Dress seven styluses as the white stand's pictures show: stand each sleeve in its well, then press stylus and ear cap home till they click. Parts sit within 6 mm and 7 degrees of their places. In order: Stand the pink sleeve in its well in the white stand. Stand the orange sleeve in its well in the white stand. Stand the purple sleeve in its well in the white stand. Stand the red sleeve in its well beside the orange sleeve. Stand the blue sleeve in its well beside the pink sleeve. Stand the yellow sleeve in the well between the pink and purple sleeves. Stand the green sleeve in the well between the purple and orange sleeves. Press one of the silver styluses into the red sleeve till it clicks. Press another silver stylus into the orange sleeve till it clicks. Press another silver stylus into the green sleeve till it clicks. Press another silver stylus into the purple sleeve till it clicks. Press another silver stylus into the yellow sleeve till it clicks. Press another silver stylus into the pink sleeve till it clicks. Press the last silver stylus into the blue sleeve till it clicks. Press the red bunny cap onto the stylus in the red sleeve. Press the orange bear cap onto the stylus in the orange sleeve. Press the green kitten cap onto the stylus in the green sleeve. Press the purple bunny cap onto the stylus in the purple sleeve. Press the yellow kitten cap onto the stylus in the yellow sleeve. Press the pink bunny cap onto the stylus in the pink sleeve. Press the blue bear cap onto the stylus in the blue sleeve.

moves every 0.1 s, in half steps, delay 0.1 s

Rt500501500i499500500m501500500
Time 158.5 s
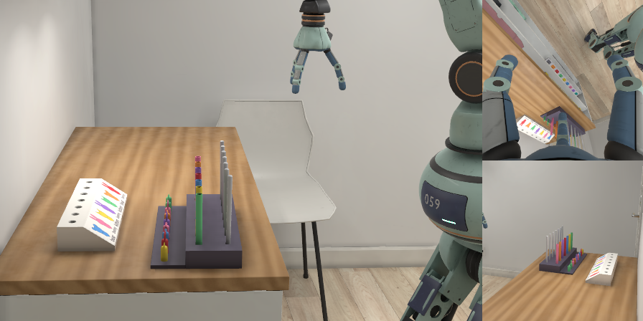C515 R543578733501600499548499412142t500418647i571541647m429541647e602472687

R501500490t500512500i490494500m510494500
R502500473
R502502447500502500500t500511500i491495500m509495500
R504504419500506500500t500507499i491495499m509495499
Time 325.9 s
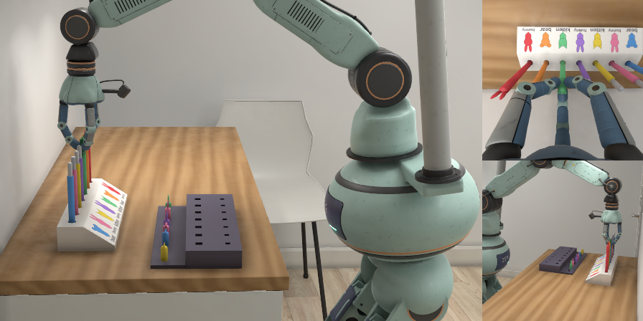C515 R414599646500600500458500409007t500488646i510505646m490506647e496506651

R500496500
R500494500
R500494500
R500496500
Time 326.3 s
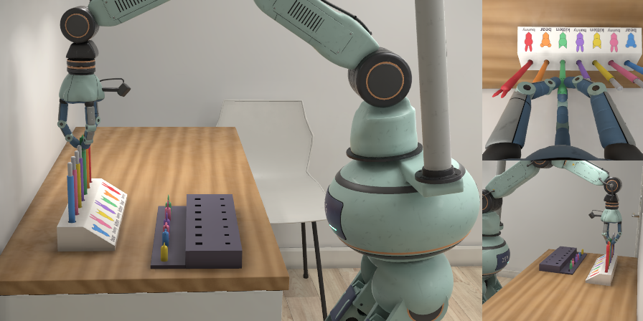C515 R414597646500600500458500409007t500488646i510505646m489506647e496505651

R500498500
hold
hold
R500500500i487495493
hold
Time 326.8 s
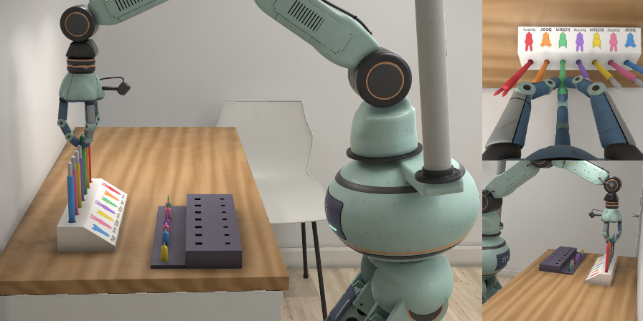C515 R414597646500600500458500409008t500488646i510505646m489506647e496505651

hold
hold
R500504500
R500508500
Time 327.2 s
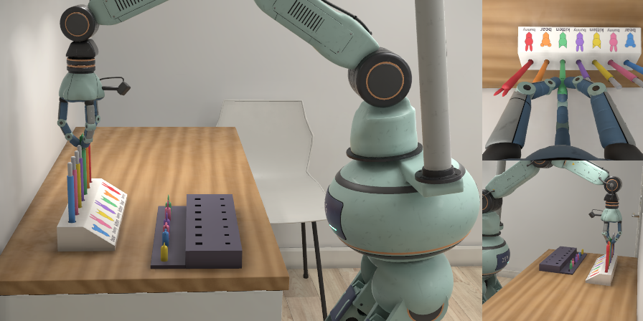C515 R414597646500600500458500409008t500488646i510506646m489506647e496506651

R500508500
R500506500
R500504500
hold
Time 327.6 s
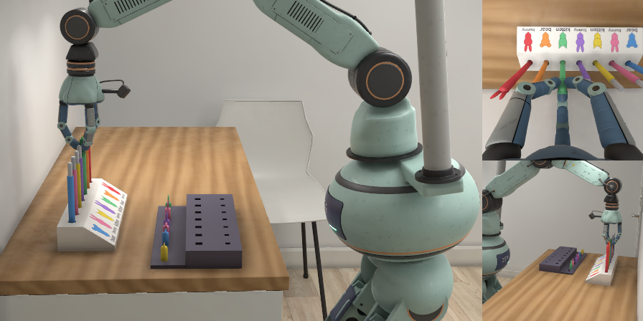C515 R414599646500600500458500409007t500488646i510506646m489506647e496506651

hold
Rt500504498i493498497m507496497
Rt500499500i499500500m501500500
Rt500498500i502501500m498501500
Rt500496500i504502500m496502500
Rt500490499i510506499m491505499
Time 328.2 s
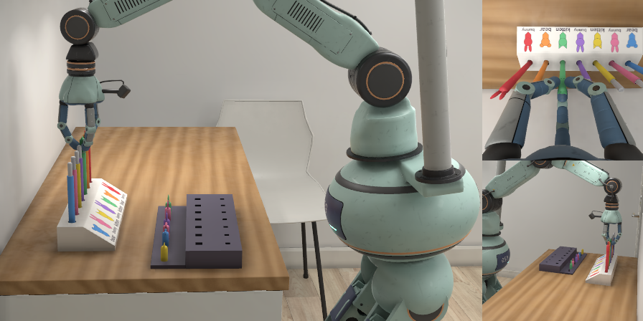C515 R414599646500600500458500409011t500486647i511506647m488507647e496506651

Rt500488500i512507500m489507500
Rt500492500i508505500m492505500
Rm496503500
hold
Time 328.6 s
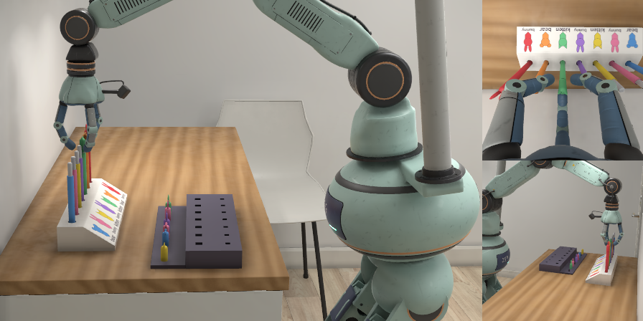C515 R414599646500600500458500409034t500475646i521512647m478512647e496506651

hold
R500492500
R500476500
R500458500
R500440500
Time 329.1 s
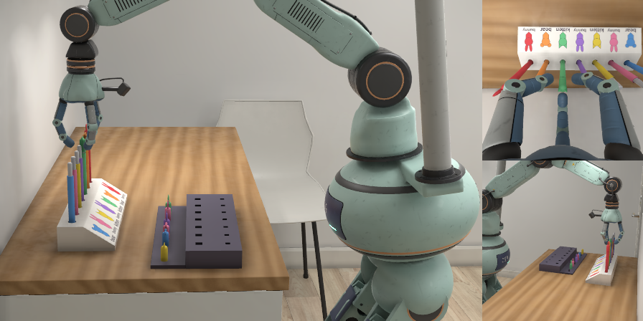C515 R414595646499600500458500409034t500475646i522513647m478513647e497504651

R519444489
R550468470
R573502457
R580536452
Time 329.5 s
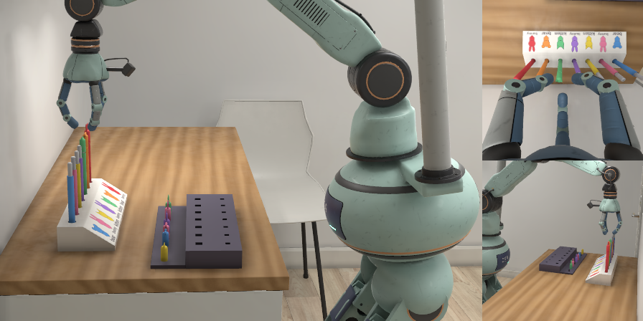C515 R421586642499600500458499409034t500475646i522513647m478513647e505495649

R578558452
R576564454
R577566456500502498500
R577566456
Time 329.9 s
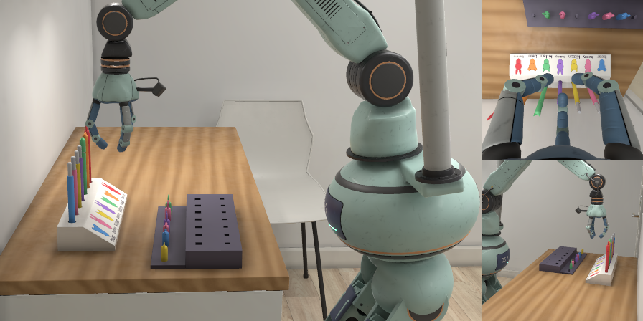C515 R439599632499600500458500409034t500475646i522513647m478513647e512489645

R575566457
R574566455
R569562458
R558554465
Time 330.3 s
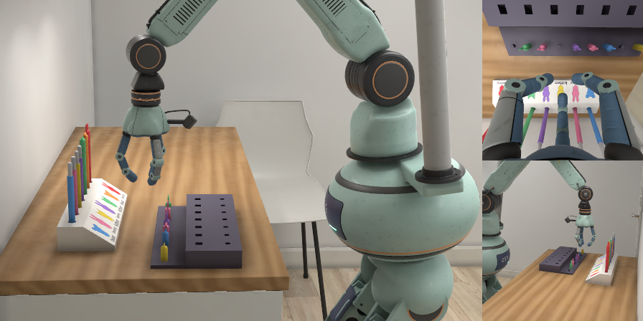C515 R455613622500600500457500410034t500475646i522513647m478513647e514489640

R541542476
R522530487
R509518495
R504508499
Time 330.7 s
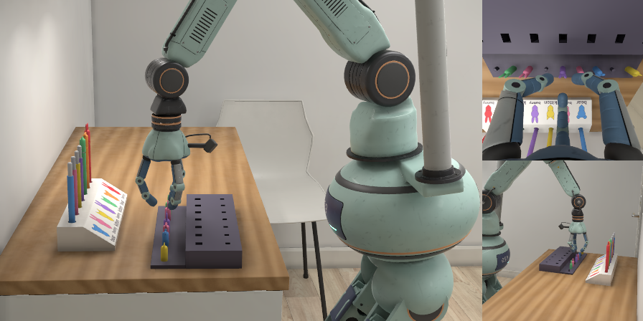C515 R463622618500600500457500410034t500475646i522513647m478513647e512490637

hold
hold
hold
R498500500
hold
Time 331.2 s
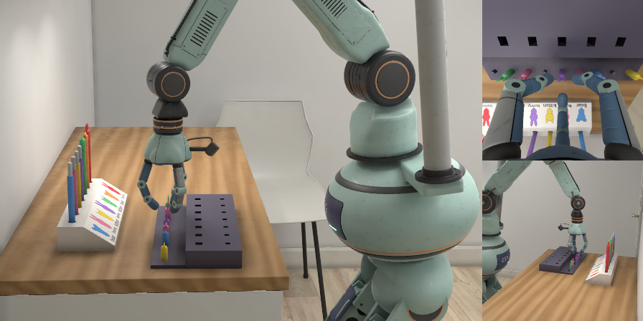C515 R463622618500600500457500410034t500475646i522513647m478513647e512490637

hold
R498518502t500505500i496497500m504497500
R498536502
R498544502m504497500
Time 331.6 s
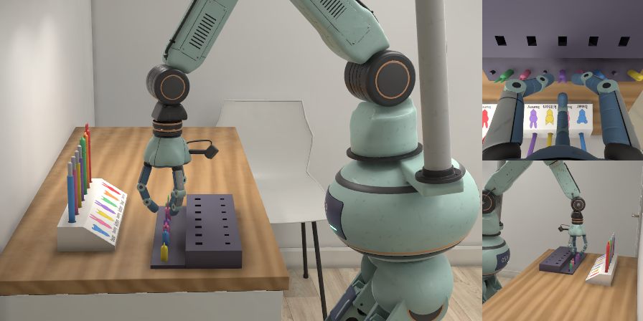C515 R463626618500600500457500410028t500478646i519511647m480511647e510493636

R498540500t500505500i496498500m505498500
R500530500t500504500i496498500m505498500
R500516500t500505500i496498500m505498500
Rt500505500i495498500m505497500
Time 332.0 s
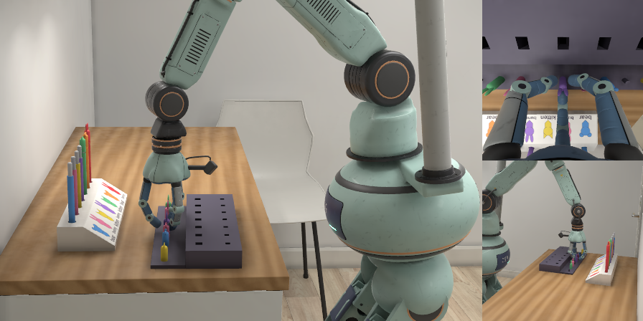C515 R463633618500600500457500410018t500483646i515509647m485509647e506497635

R500502500t500504500i495498500m505497500
Rt500505500i495497500m505497500
R500498500t500505500i495497500m505497500
R500490500t500502499i497498498m503498498
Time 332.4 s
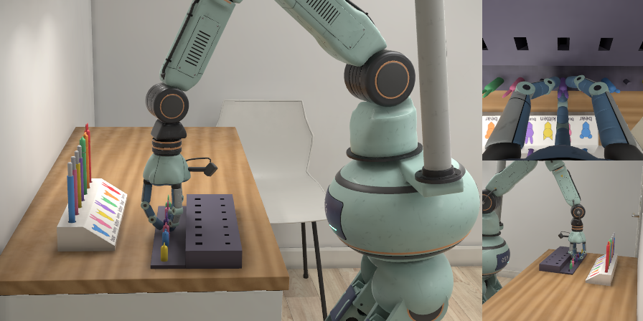C515 R463633618500600500457500410010t500488647i512507648m489507648e506497635

R502480500t500506496i491495494m509494494
R502468500t500510494i486492490m515491490
R498456502t500511494i485492491m516491490
R483438507i487492492m515492491
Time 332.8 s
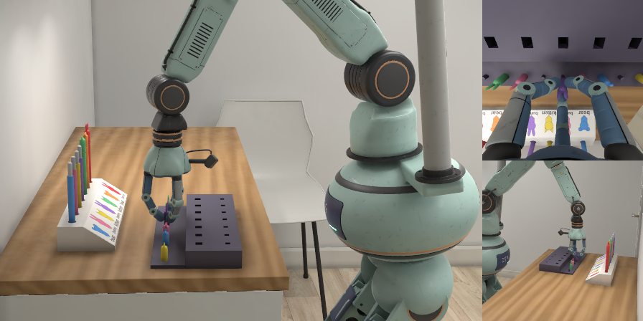C515 R463626618500600500457500410007t500489646i510506646m490505646e510492636

R467424511
R444424518i488493493
R423428525i487494493
R414432531
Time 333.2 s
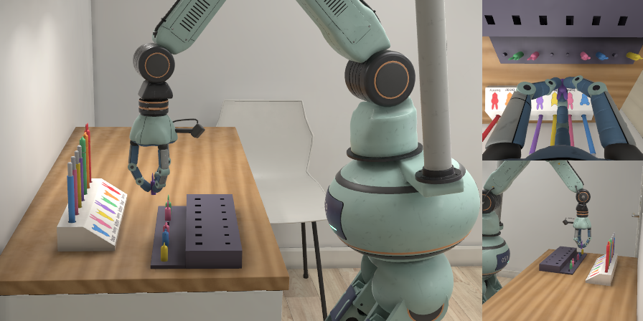C515 R451610622500600500457500410006t500489646i510505645m490505646e513489641

R414434531
R415436529
R413436529500498500500
R412440531
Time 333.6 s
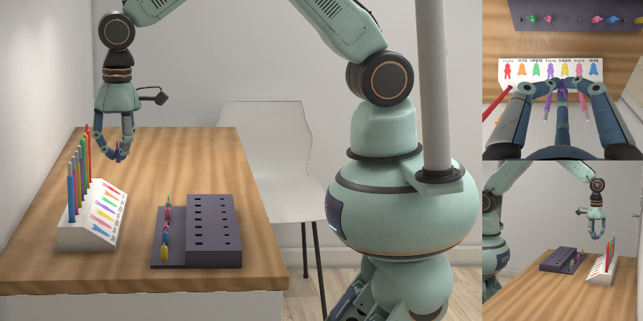C515 R432595628501600500458500409006t500489646i509505645m490505646e508493644

R412448531
R425460525i487495493m515491490
R444474518
R469496511
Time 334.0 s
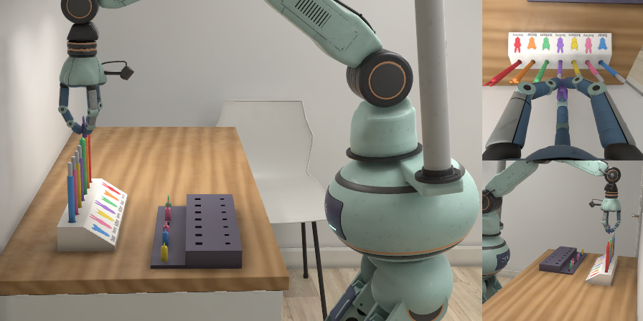C515 R416586634501600499458500409006t500489646i509505645m490505646e499503646

R490514501
R498514498
hold
hold
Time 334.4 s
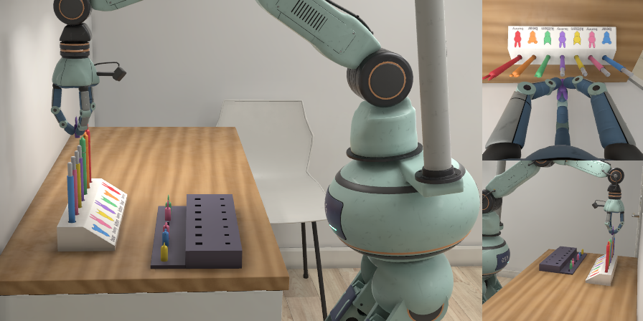C515 R414588634500600500458500409006t500489646i509505645m490505646e498504646

hold
hold
R502502500500498502500i487496494
R504506501500496502500
R504508501500494500500
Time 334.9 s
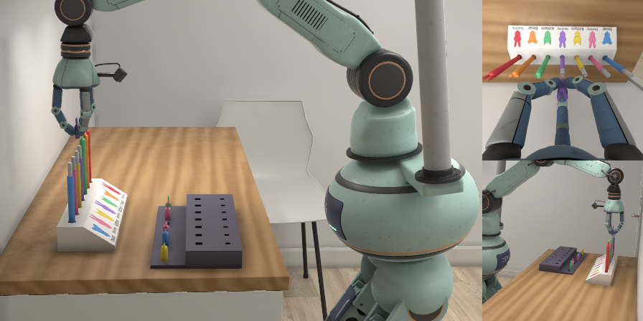C515 R415589634499600500459499409006t500489646i509505646m490505646e498503646

R504508501502494500500
R504508499502496500500
R502508500500498500500
R500510500
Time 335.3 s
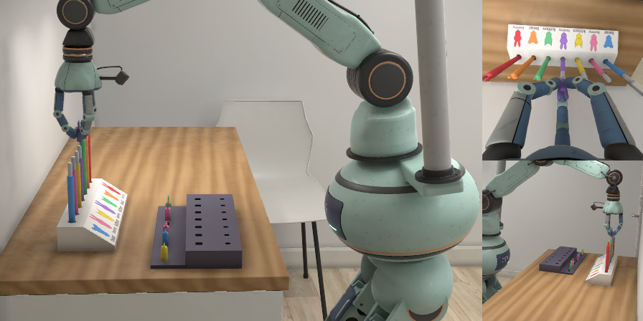C515 R415590634500600500462500407007t500489646i510506646m490505646e498503646

R500510500
R500510500
R500510500i487494492
R500510500
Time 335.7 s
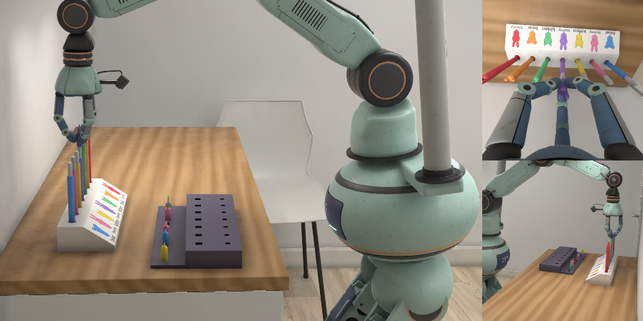C515 R415593634500600500462500407007t500489646i510507647m489505646e498504646

R500508500
R500506500
hold
hold
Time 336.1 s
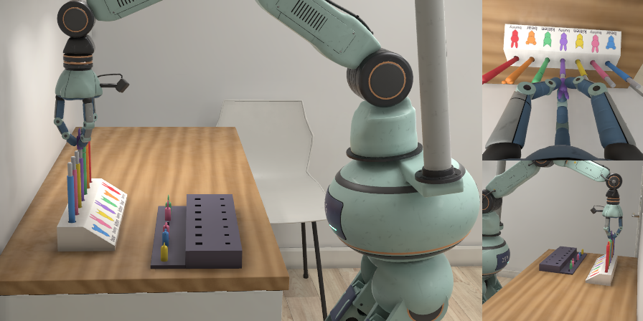C515 R416594634500600500462500407007t500489646i510507646m489505646e498504645

Rm516492490
hold
R500506500t499513493i483491489m520490487
R500514500i482490488m521489486
R500522500i481490488
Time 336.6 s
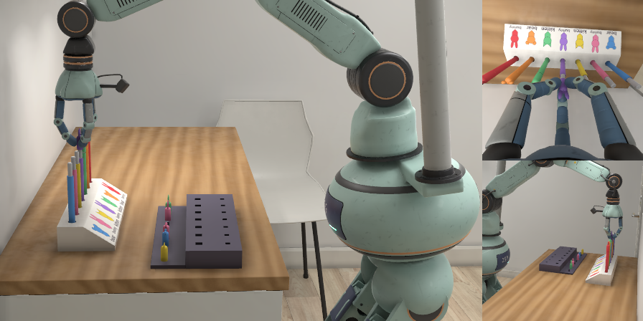C515 R415595634500600500462500407007t500489646i510506646m490506646e497505645

R500526500
R500526500
R500520500
R502520500
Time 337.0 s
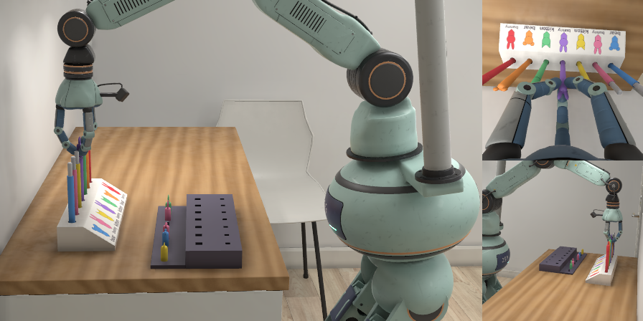C515 R415599634499600500462500407007t500489646i510506646m490506646e496506645

hold
R500518500t500513493i482489488m520489487
hold
hold
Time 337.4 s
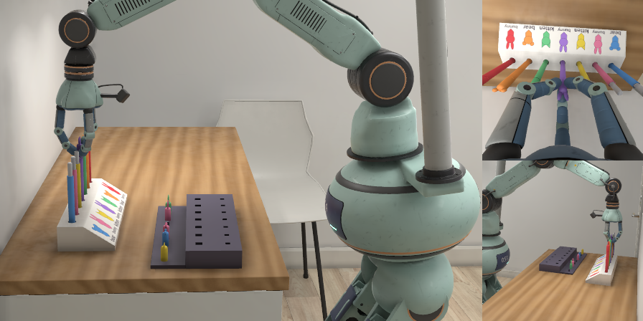C515 R415599634499600500462500407006t500489645i509506645m489505646e496506645

R500508500t500507497i491495495m511494495
R500500500t500501500i500500501m501500500
R500500500t500498500i502502500m499501500
R500500500t500496500i503502500m497502500
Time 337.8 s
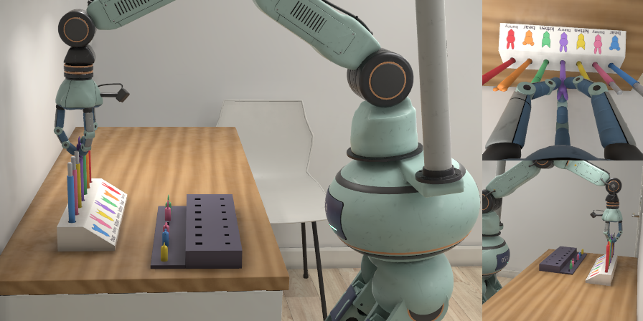C515 R415599634499600500462500407009t500488646i511506646m488506647e496506645

R500492500t500493499i505503499m495503499
R500482500t500492500i506504500m494504499
R502478500t500495501i505503501m496503500
R502480500t500498501i503501501
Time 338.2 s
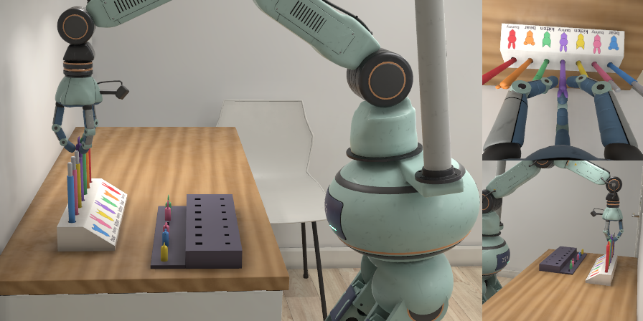C515 R415596634500600500462500407021t500481646i515509646m484509646e497505645

R502486500
hold
hold
hold
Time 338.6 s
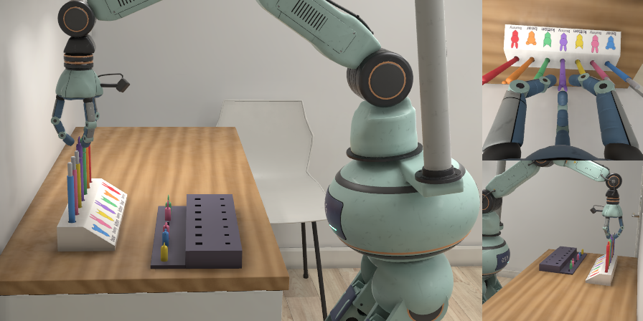C515 R416594634500600500462500407024t500480647i517510646m482510646e498504645

Rt500505500i496498500m504498500
hold
Rt500505500i496498500m504498500
Rt500505500i496498500m504497500
Rt500505500i496498500m504497500
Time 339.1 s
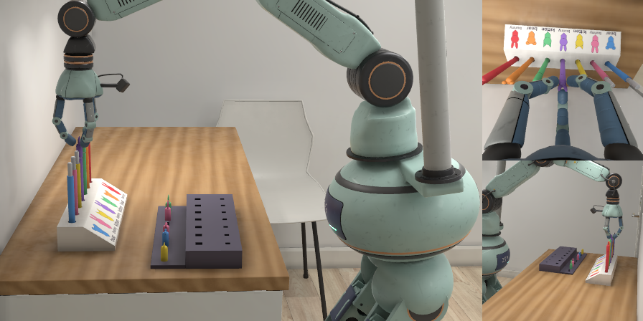C515 R416594634500600500462500407016t500485647i514508647m486508646e498504645

Rt500505500i496498500m504497500
Rt500505500i496497500m504498500
Rt500505500i496497500m505498500
Rt500501500i495497500m501500500
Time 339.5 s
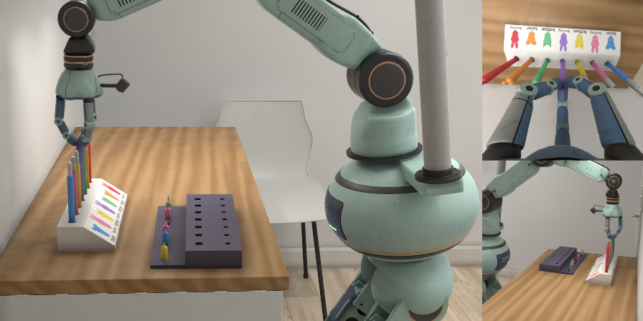C515 R416594634500600500462500407005t500491647i509505647m490506647e498504645

Rt500499500i495497500
Rt500504498i496498498m505496497
Rt500511495i490495493m513492493
Rt500517491i482491486m520488487
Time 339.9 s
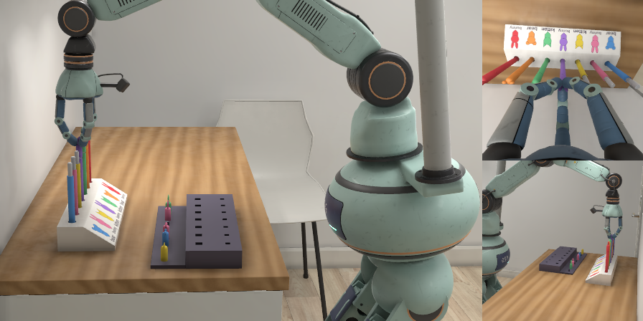C515 R416594634500600500462500407003t500491647i507503647m490506647e498504645

Rt500515492i483491488m519489488
R500504500m519488487
R500510500t500510494i486493490m516490489
R500518500t500511494i485493490m517489489
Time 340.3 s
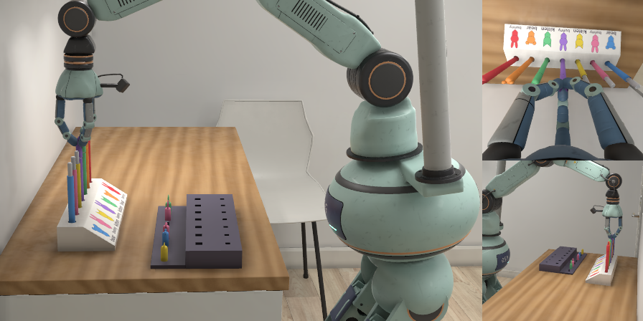C515 R416594634499600500462500407001t500493646i507503646m491506647e498504645

R500524500t500513493i483492489m519489488
R502528502t500515491i482490487m521488486
R502532502t500515491i481491487
R502532500m522488486
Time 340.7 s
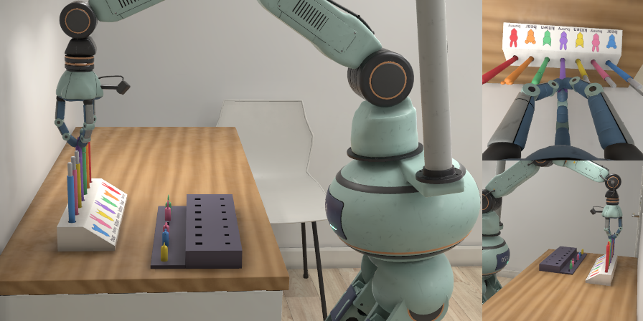C515 R415595634498600500462499407000t500494646i507502646m490505646e498504646

R502534500
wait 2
R502520500t500512494i486494491m517491490
R502508500t500509496i489496494m513493493
R500506500t500506497i492497496m510494495
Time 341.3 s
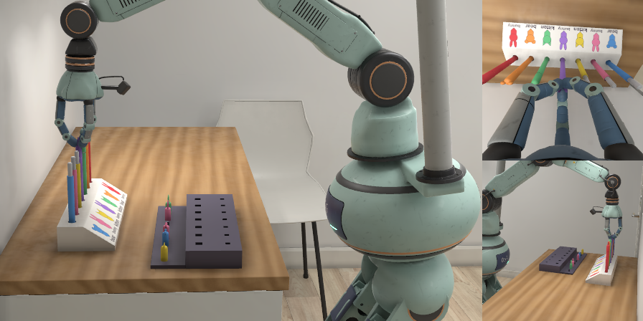C515 R416594634498600500462499407001t500493646i507503646m490505646e498504646

Rt500505497i494498497m508495496
R502506500t500504498i496498498m507496497
Rt500503498i497499498m506496497
Rt500503499i497499499m505497498
R500504500t500498500i501502500m501499499
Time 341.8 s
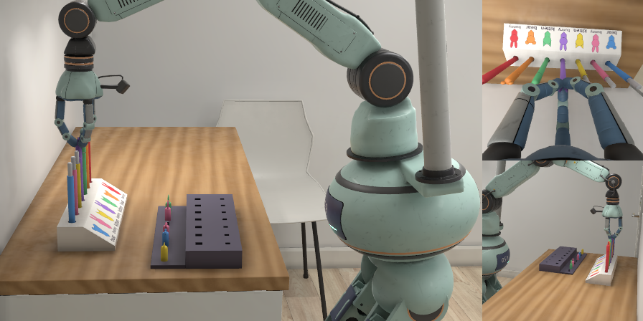C515 R416594634499600500462500407002t500493646i507503646m491506647e498504645

R502502500t500489500i509506500m493503499
R502494500t500483500i513509500m488506500
R500482500t500485500i513508500m487507500
R500468500i509505501m492505501
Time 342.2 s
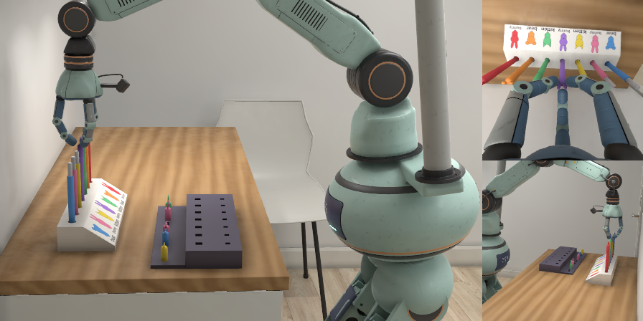C515 R416593634500600500462500407021t500481647i515509646m484509646e498504645

R504460497
R521466479
R540484456
R554508440
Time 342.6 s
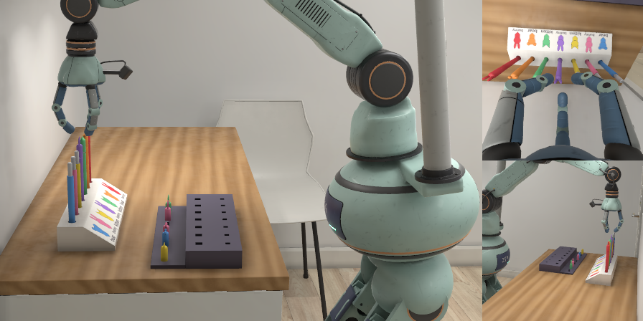C515 R420586629499600500462500407034t500475647i522512647m479512647e503498644

R561532432500502500500
R561544432
R561548432500502498500
R561548432498504498500
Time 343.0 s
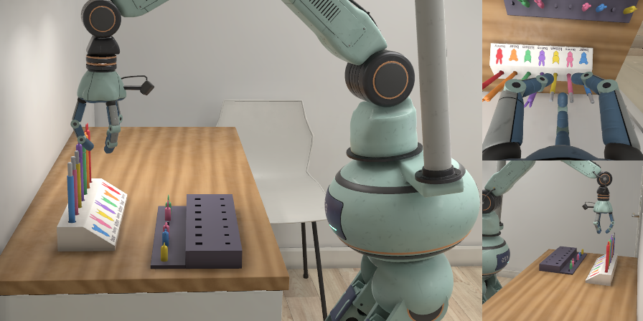C515 R434595615499600501461500408034t500475647i522512647m479513647e508494638

R561548432
R561548432500502500500
R561548432500502500500
R563550432498504498500
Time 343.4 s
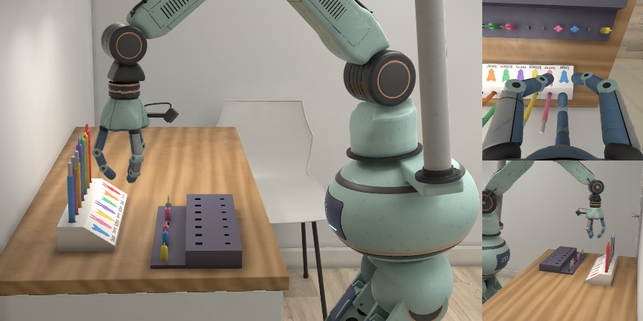C515 R447605600499600501459500409034t500475647i522512647m479513647e512493631

R561548432
R561548434500502500500
R557548437500502500500
R549546446
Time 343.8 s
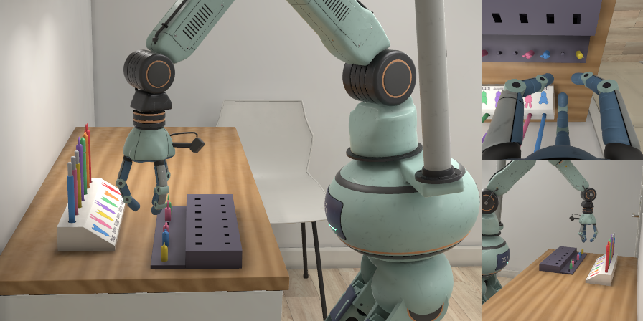C515 R461616586500600500457500410034t500475647i522512647m479513647e513495623

R535542463
R519534479
R507522491
R502512498
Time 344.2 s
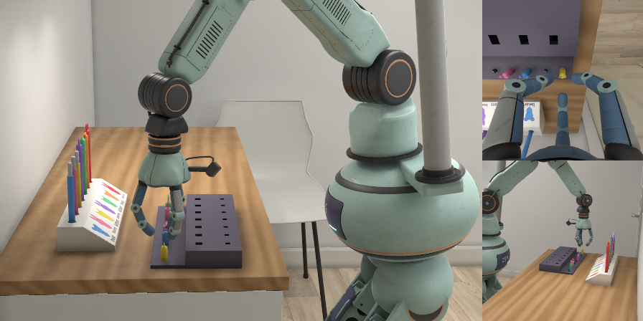C515 R466623580500600500457500410034t500475647i522512647m479513647e513498618

hold
hold
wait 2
R500516502t500505500i495498500m505497500
R501532504
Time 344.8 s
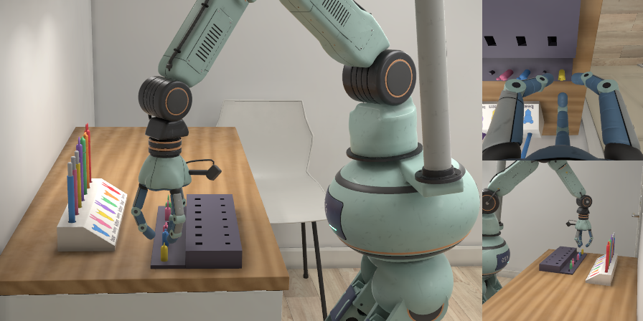C515 R466624580500600500457500410034t500475647i522512647m479513647e512499618

R499538504t500505500i495497500
R498534502t500505500i495497500m505497500
R500524500t500505500i495497500m505497500
R502514500t500505500i495497500m505497500
